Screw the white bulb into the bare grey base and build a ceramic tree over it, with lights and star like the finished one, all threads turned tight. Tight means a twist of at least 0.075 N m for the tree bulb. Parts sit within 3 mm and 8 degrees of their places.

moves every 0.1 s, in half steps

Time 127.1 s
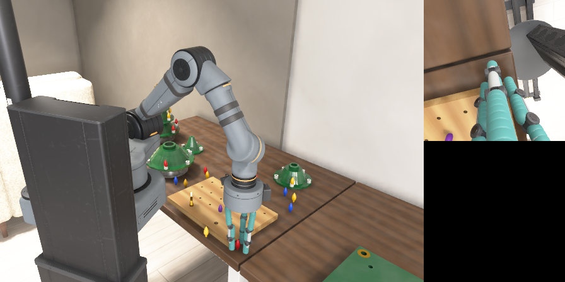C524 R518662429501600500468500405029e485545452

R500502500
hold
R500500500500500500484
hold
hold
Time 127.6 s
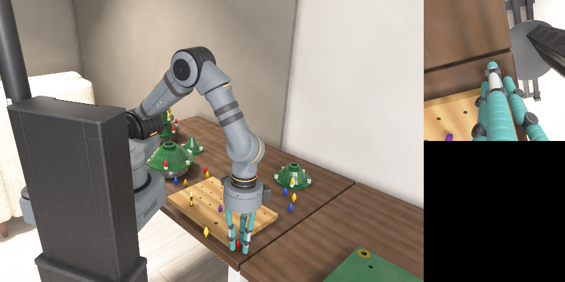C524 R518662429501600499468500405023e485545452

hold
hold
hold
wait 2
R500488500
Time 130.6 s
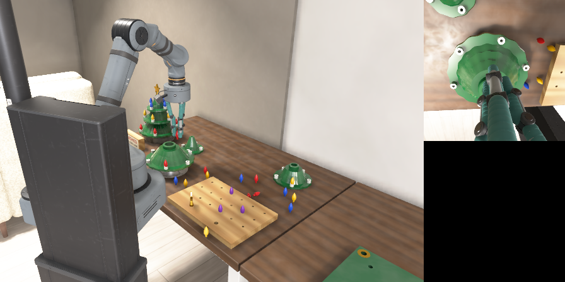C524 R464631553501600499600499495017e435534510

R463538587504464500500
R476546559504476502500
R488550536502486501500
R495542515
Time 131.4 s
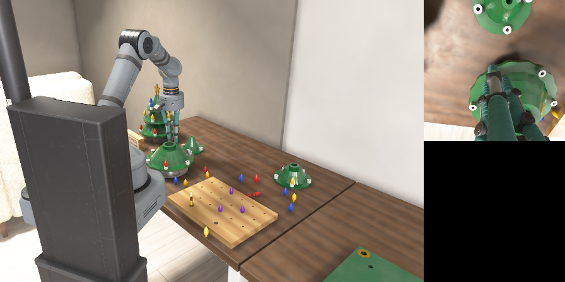C524 R456645570501600501598499520017e435542522

hold
hold
R502504501
R502508501
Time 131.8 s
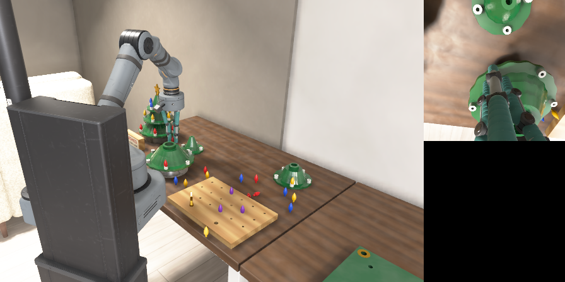C524 R456645570501600501598499520017e436542522

R502510501
R500510500
R498510499
R498510499
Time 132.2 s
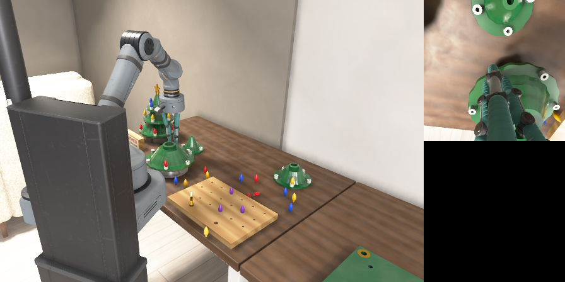C524 R456647570501600501598499520017e436543523

R500512500
R500510500
R500506500
hold
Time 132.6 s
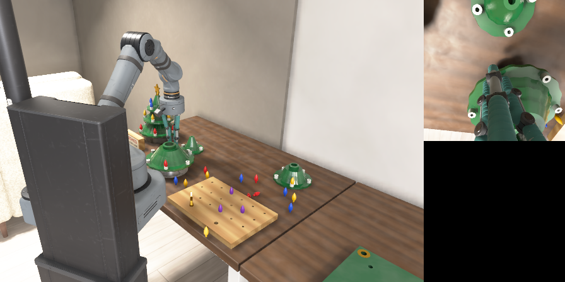C524 R456649570501600501598499520017e436544524

hold
R500500500500500500512
hold
hold
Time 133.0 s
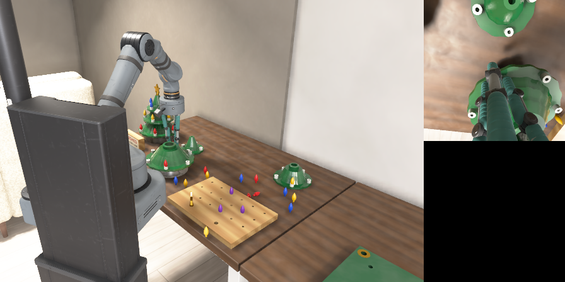C524 R456649570501600501598499520029e436544524

hold
hold
hold
R500490500
R500476500
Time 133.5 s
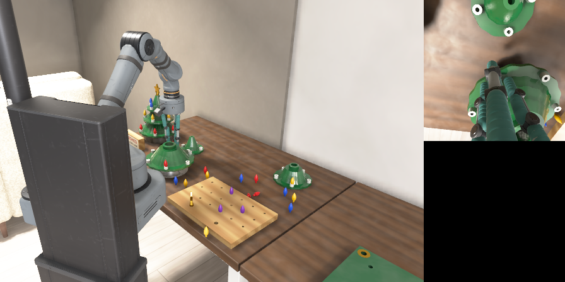C524 R456648570501600501598499520029e436544523

R504456495500498500500
R515442487500494500500
R533446471500486500500
R549462454499478502500
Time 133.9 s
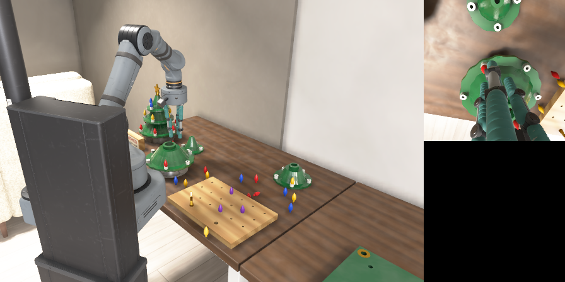C524 R461637566501600502596498528029e436538518

R568486436499472502500
R578508423497466501500
R582528420497464501500e544500476
R579542426498466499500
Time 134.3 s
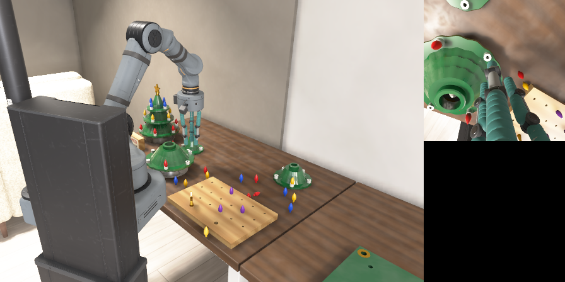C524 R478640550500600502586499551029e445535510

R566548435498470499500
R554548448498476499500
R541546462498482499500
R528540473498488499500
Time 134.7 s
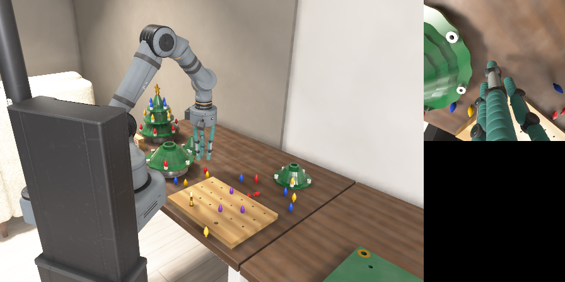C524 R489649540500600501577500564029e455537509

R515530485
R507520494501498498500
R503510499
hold
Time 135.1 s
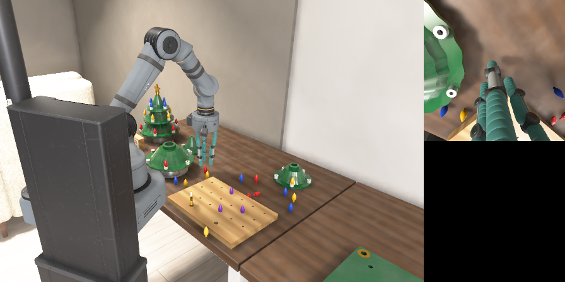C524 R491654538500600501575499566029e458539510

R500498500500500500500
hold
R500500500
R500502500
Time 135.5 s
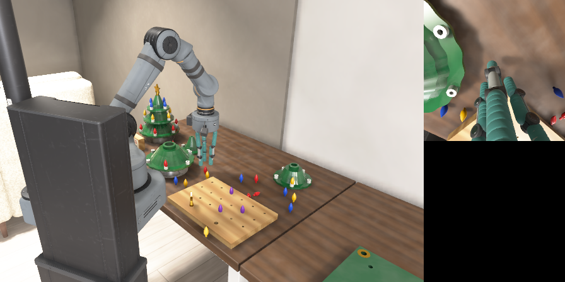C524 R491654538500600501575499566029e458539509

R500512500
R499522502
R499530502
R500532500
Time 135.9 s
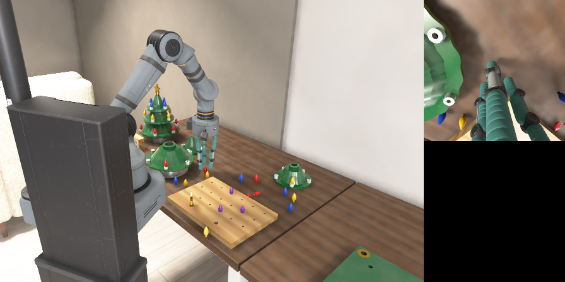C524 R491659538500600501575499566029e460541511

R501526498
R498518499
R500508500
R500502500
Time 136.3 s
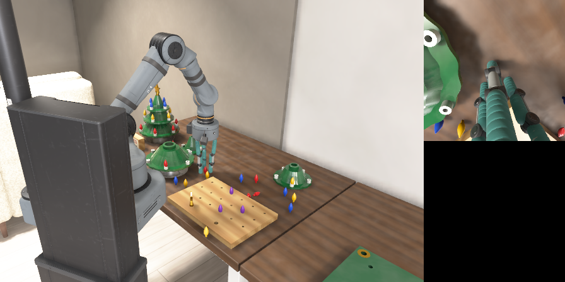C524 R491662538500600501575499566029e461543512

R500500500
R500500500500500500484
hold
hold
hold
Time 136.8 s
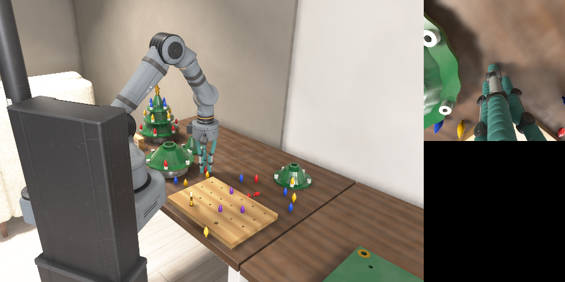C524 R491662538500600501575499566018e461543512

hold
hold
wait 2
R500488500
R497472501
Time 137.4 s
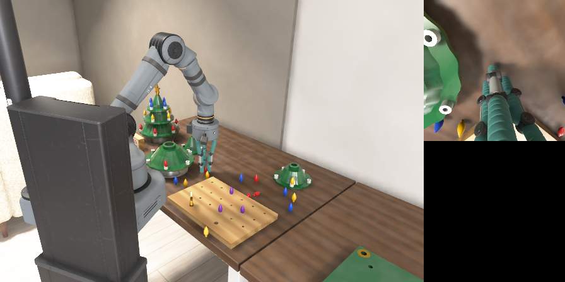C524 R491661538500600501575499566017e461543512

R492448503
R484428506500498500500
R466412513497494501500
R443406520497492501500
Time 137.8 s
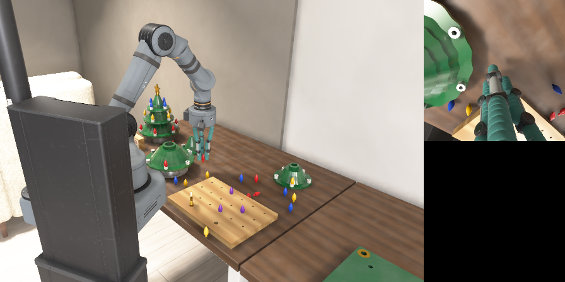C524 R487646540501600501574499567017e453535508

R421414530499490502500
R404430538499486502500
R393452544500484500500
R385472547500484500500
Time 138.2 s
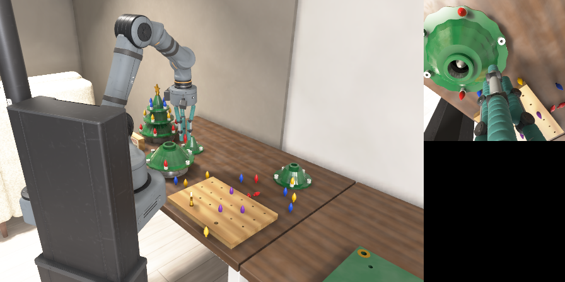C524 R467631547501600501567498574017e437529503

R382492548499484502500
R386512545499484502500e446512517
R401534539501486503500e453518523
R420548532502490501500
